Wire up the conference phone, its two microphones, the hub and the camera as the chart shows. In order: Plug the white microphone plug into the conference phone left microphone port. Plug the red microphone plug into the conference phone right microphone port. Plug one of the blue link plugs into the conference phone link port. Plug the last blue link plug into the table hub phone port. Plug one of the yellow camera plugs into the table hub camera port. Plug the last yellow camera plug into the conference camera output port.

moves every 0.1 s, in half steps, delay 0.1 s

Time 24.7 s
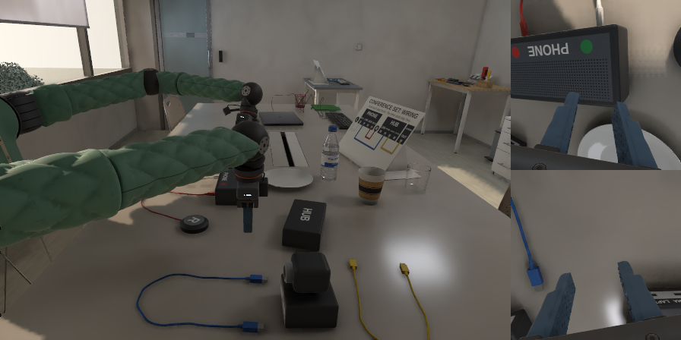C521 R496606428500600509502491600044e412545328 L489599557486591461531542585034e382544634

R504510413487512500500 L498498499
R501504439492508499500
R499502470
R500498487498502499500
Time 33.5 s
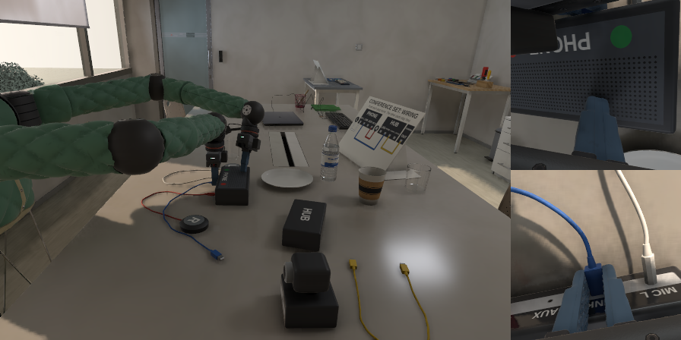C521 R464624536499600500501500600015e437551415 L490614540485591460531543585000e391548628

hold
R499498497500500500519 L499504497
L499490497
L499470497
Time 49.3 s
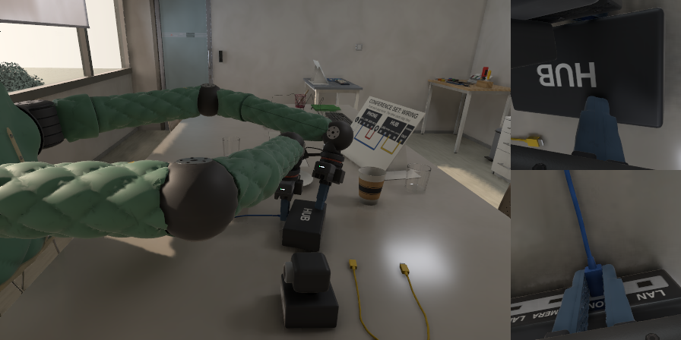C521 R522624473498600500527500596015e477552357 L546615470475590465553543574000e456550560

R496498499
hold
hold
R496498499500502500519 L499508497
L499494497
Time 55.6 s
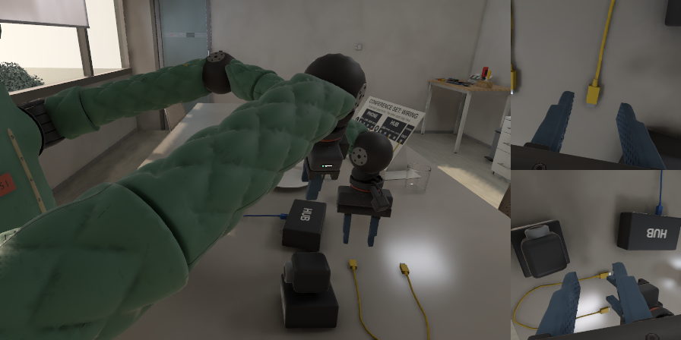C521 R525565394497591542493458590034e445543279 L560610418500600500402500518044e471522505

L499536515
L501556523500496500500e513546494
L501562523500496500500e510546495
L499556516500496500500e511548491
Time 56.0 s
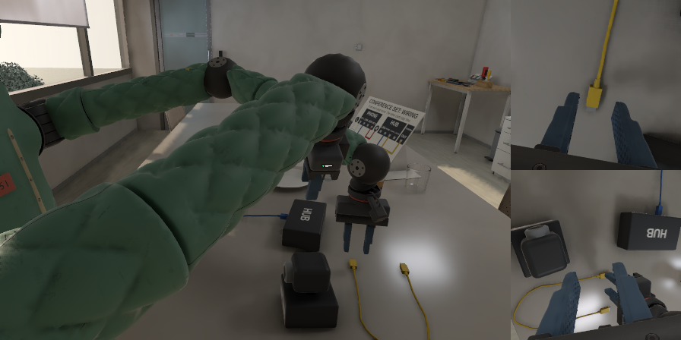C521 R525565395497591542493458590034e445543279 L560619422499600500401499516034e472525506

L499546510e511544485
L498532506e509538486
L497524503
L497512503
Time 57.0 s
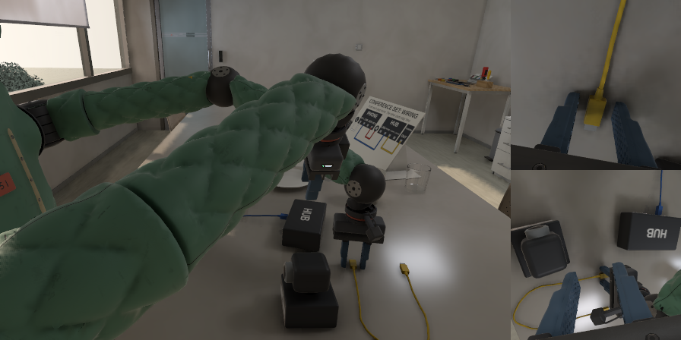C521 R525565394497591542493458590034e445543279 L560629423499600500401499515034e473531507

hold
hold
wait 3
R499498504500500500466 L493474502501502498500
R498500506 L484454503501508498500
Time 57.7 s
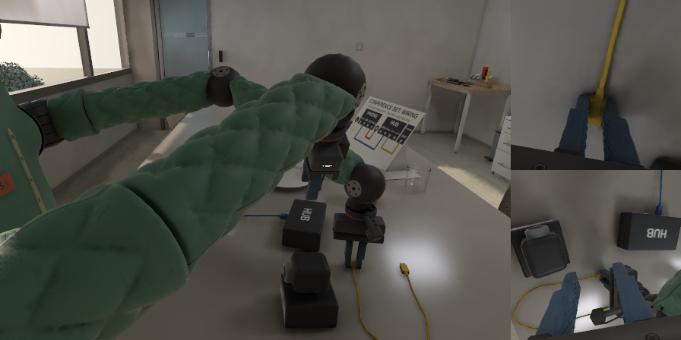C521 R525565394497591542493458590034e445543279 L560629423499600500401499515015e473531507

R497502508 L465452505498520499500
R499502510 L447472508499532502500e492490523
R502504513 L436484508500538500500e491488527
R501506515 L434486508500540500500
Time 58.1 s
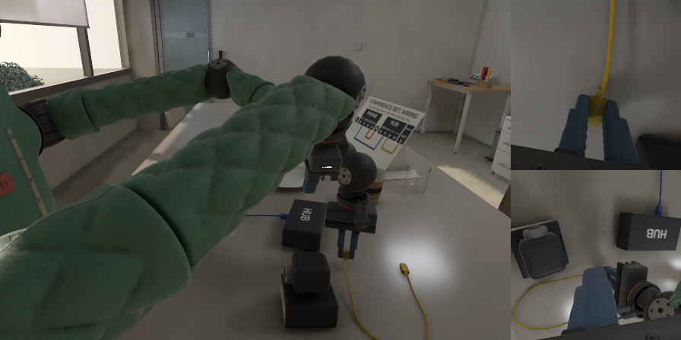C521 R525566396497591542493458590000e446544280 L554622424500600500404500528015e471525512

R503508518 L434488510499540502500
R504508520 L436486510501540503500
R504512525 L436486510500538500500e494498525
R506518532 L432488513500540500500e491496528
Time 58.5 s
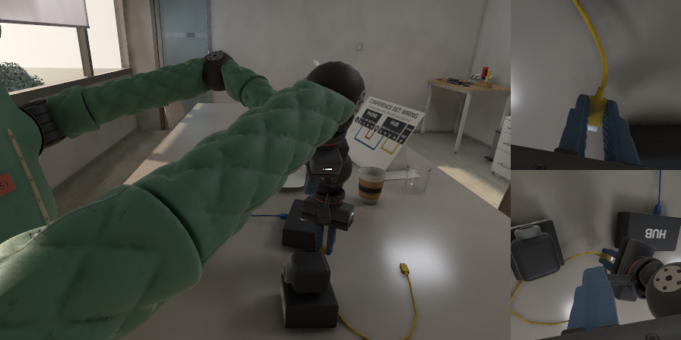C521 R526568399497591542493458590000e448545282 L541620425500600501416500554015e468522521

R506524538 L434488516500540500500e490498530
R509526543 L436488517499538502500e492506531
R511530550 L435488518499540502500e491506533
R512532552 L436490521499540502500e489504532
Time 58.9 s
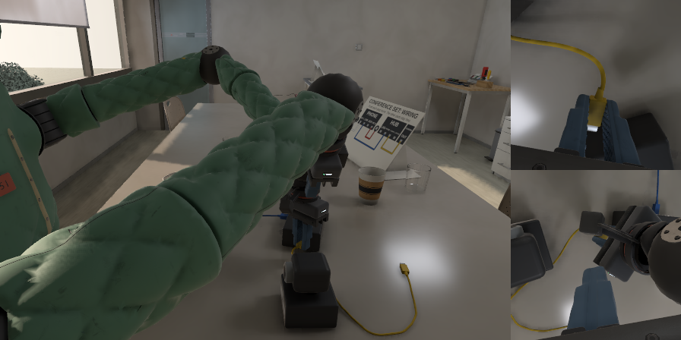C521 R528573406496591542494458590000e452546286 L527618428501600500435500576015e464518529

R511534554 L439488524500540500500e489506532
R513536555 L442490527502540501500e489508534
R514538559 L448492531502538501500e490514537
R515542564 L453496535499540502500e487514538
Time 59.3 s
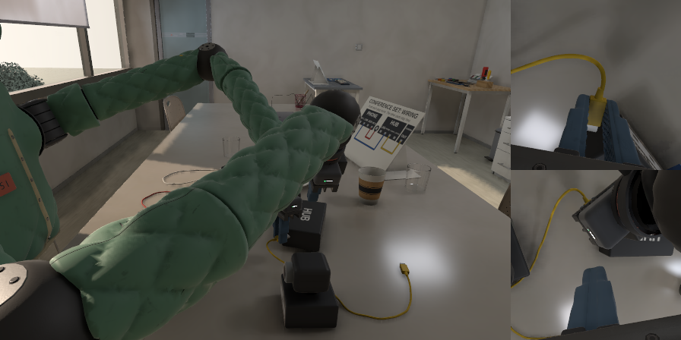C521 R531581417496591542493458590000e457549294 L515616433501600500459500591015e460516538

R516542566 L461500542499540502500
R516544566 L470504547500538500500
R519546570e533524566 L482506555500538500500
R518548573 L494512561499538502500e485528546
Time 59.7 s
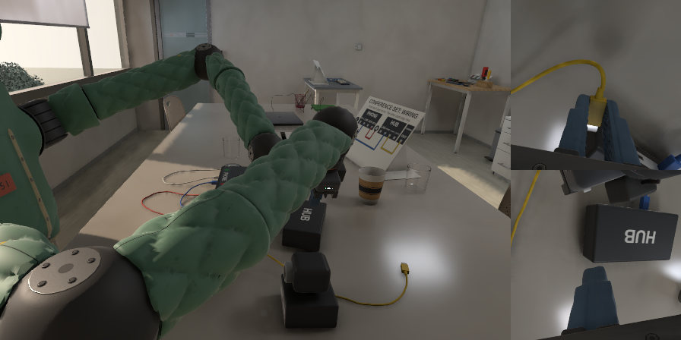C521 R535591430496591542494458590000e463553305 L507617441501600500487500599015e456517548

R518550573 L505516567501536503500
R518550571 L516518566502534501500
R515560562 L524524567501530498500
R513558551 L530522563501524498500e491532528
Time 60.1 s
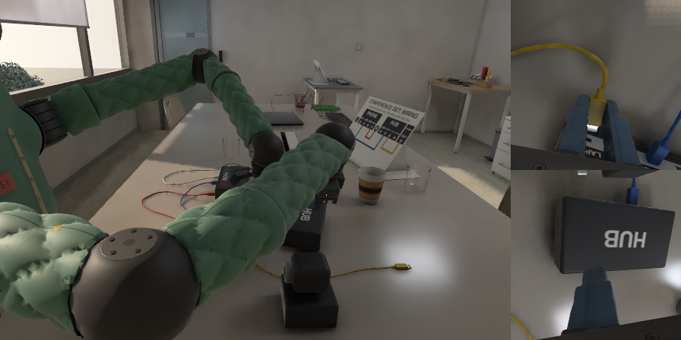C521 R539602446496591542493458590000e469557318 L508620454500600500514500599015e451522559

R506552527 L530514542500516500500e501524509
R501540509 L529506520500510500500e511518493
R499526497 L518500502
R497518497
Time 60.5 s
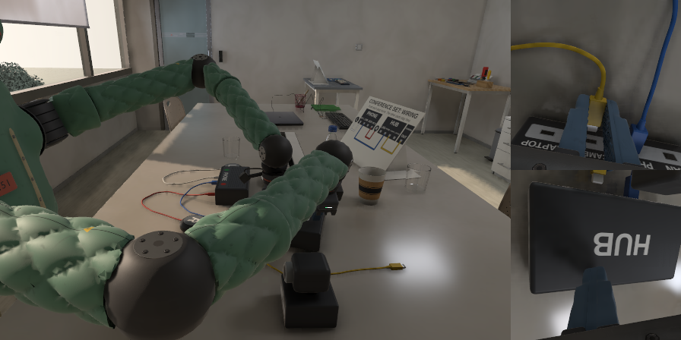C521 R541613453496591542494458590000e471562325 L514624464500600500527501596015e449525564

R496514499
R496520499
hold
hold
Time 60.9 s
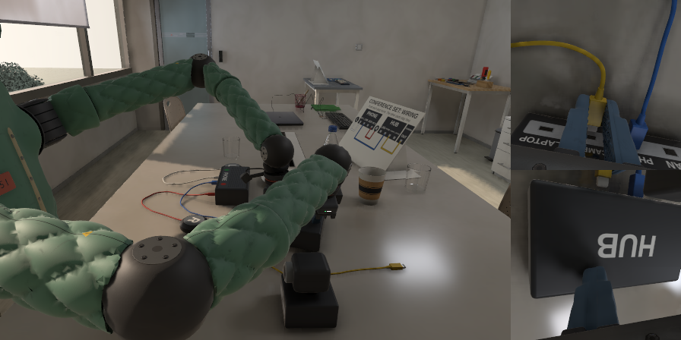C521 R541615453497590543493457590000e471564325 L515624464500600500527500596015e449525563

hold
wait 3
L499496497
L499496496
hold
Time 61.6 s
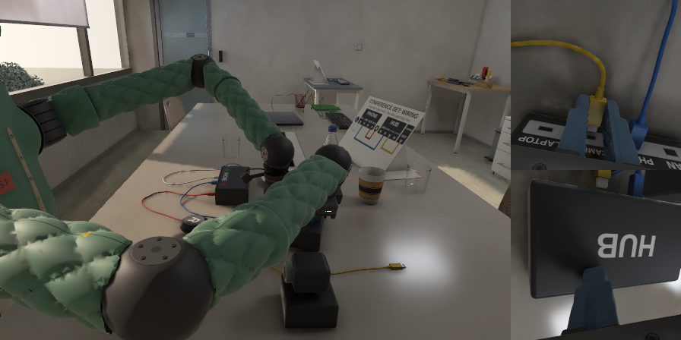C521 R541615453497590543493457590000e471564325 L515624464500600500527500596015e449526563

hold
hold
L503496499
L506496500
L507496498
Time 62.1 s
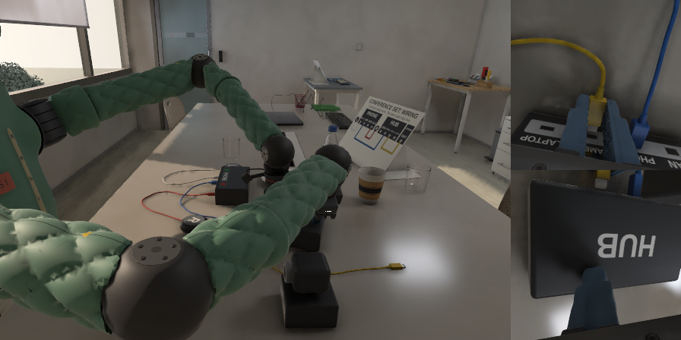C521 R541615453497590543493457590000e471564325 L515624463500600500527500596015e450526563

L507496498
L508496496
L508498496
L506496496
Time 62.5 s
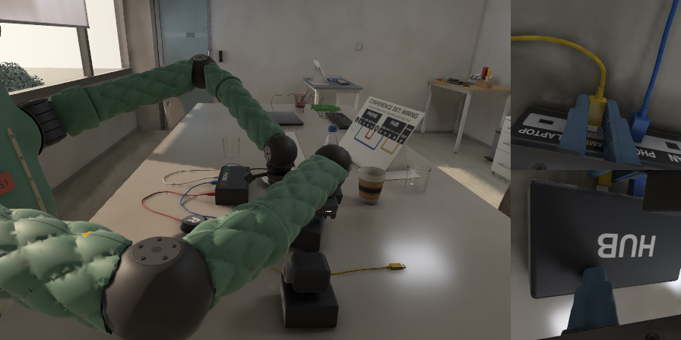C521 R541615453497590543493457590000e471564325 L517624463500600500527500596015e450526562

hold
hold
L505498497
L508498496
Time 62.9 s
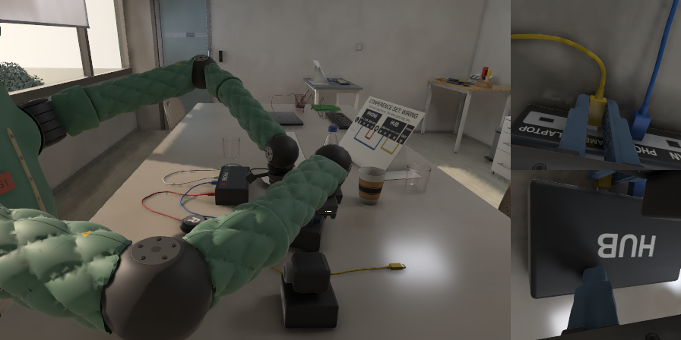C521 R541615453497590543493457590000e471564325 L518624463499600500527500596015e451526562

L510498495
L515498494
L517498493
L515498494
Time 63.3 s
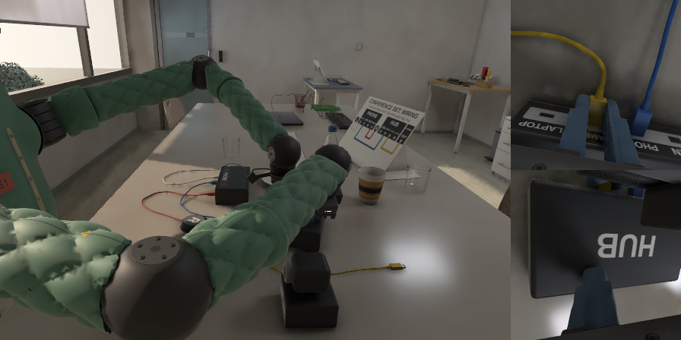C521 R541615453497590543493457590000e471564325 L519624463499600500527500596015e451527561

L513498494
hold
hold
L505498497
L499498497
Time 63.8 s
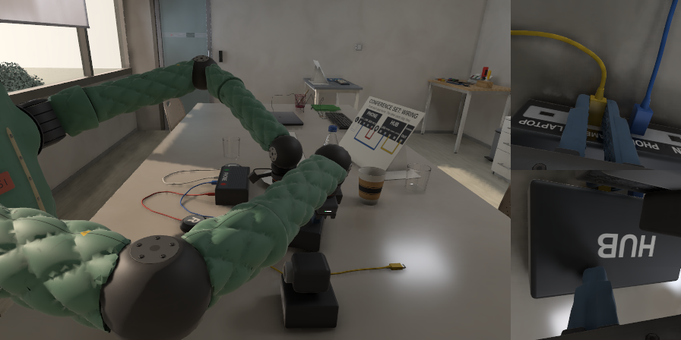C521 R541615453497590543493457590000e471564325 L519624463498600500527500596015e452527560

L496498499
hold
hold
hold
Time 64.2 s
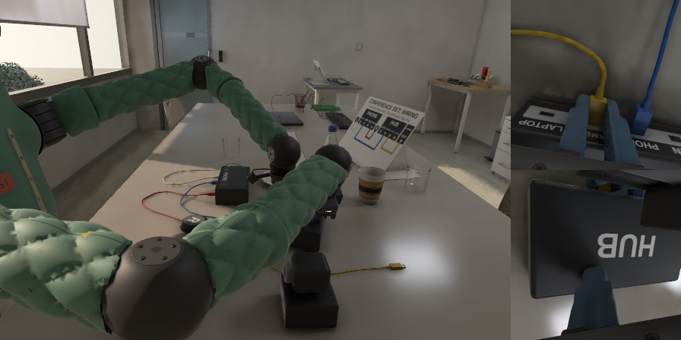C521 R541615453497590543493457590000e471564325 L519624463500600500527500596015e451527561

R497510497 L497496497500500500519
R496496499
R496476499
R496456499
R496458499
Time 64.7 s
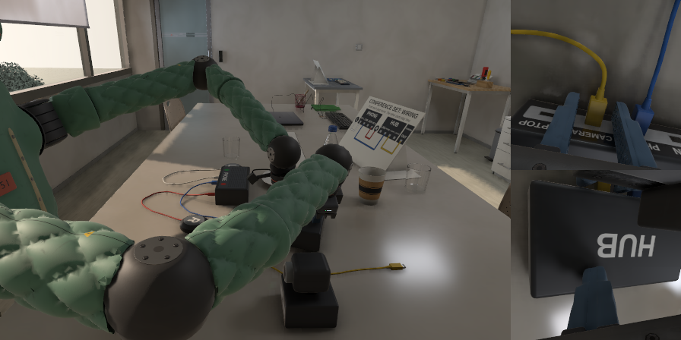C521 R541614453496591542494457590000e471563325 L519624463500600500527500596034e451527561

L496496499
hold
hold
R499498497
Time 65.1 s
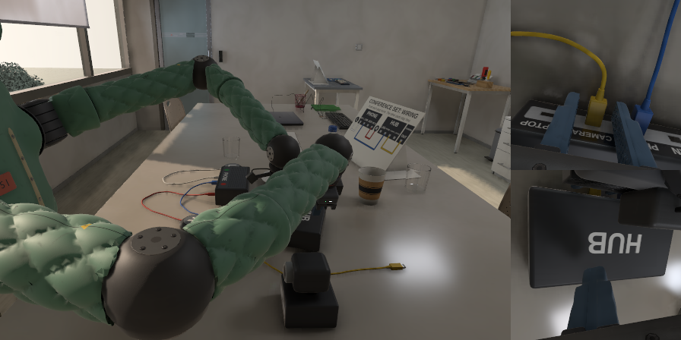C521 R541609453497591542493458590000e472561325 L519624463500600500527500596034e451527562

hold
R497496497
R497496495
hold
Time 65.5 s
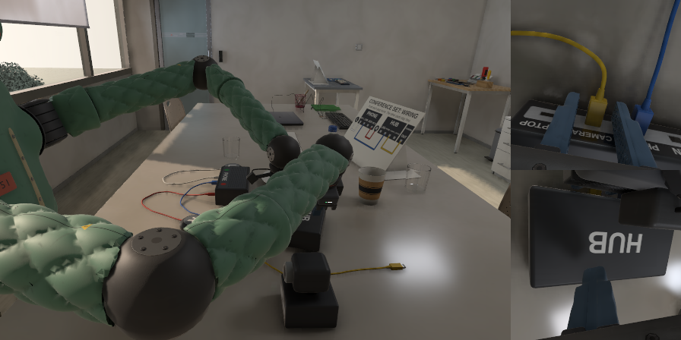C521 R541609453497591542493458590000e471561324 L519624463500600500527500596034e451527562

hold
hold
R500476487 L496474499e503492492
R500452475 L492448499
